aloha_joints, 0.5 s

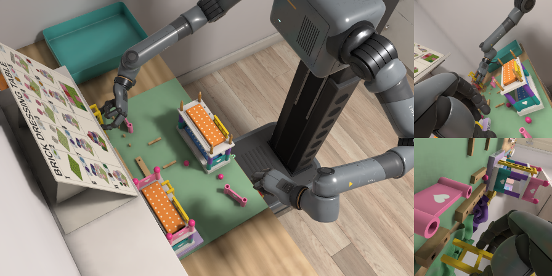R joints 22 26 -16 66 97 -34 -149, 709 -207 101, 91 4 -41, -4 100 -1, 35, tips 17 20 123, 26 72 125, 6 72 124, -13 40 58. L joints -23 51 19 122 106 -73 -62, 395 309 247, 13 -32 -94, -36 87 -34, 25, tips 16 -26 124, 25 -67 124, 6 -67 124, -13 -40 67. Torso joints 768. Base. Camera 860 647 1415, -29 -41 -86, -87 49 6
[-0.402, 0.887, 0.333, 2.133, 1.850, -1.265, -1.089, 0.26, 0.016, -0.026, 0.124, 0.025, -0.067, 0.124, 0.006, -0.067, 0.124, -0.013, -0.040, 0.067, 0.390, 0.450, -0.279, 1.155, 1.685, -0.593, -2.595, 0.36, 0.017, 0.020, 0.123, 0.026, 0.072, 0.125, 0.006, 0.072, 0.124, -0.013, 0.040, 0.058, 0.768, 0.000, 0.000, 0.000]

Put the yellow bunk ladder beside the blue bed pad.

[-0.402, 0.888, 0.334, 2.134, 1.850, -1.266, -1.088, 0.26, 0.016, -0.026, 0.124, 0.025, -0.067, 0.124, 0.006, -0.068, 0.124, -0.013, -0.040, 0.067, 0.064, 0.645, -0.326, 1.679, 1.526, -0.475, -2.286, 0.21, 0.018, 0.036, 0.120, 0.025, 0.063, 0.123, 0.006, 0.064, 0.122, -0.013, 0.043, 0.056, 0.767, 0.000, 0.000, 0.000]
